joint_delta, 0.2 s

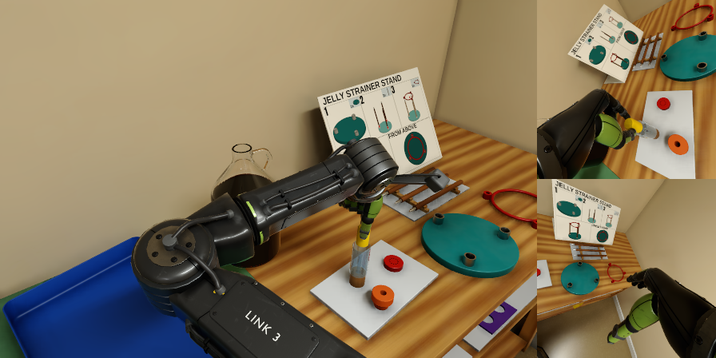R joints 132 29 -85 83 94 -98 55, 479 -113 402, 0 0 -100, 100 0 0, 96, tips 15 -12 123, 21 106 124, 4 106 125, -13 107 122, -28 104 102. L joints 112 65 -98 116 74 -73 53, 487 272 159, 1 1 -100, -100 1 -1, 9, tips 15 -29 124, 15 -63 126, 6 -45 63, -10 -43 56, -22 -42 51. Torso joints 263. Base. Camera -123 326 639, 83 18 -53, 19 -98 -3

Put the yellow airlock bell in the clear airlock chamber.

L483507494513475515513491t501485496i502514496m500500500r500501500l501501501 B500500500
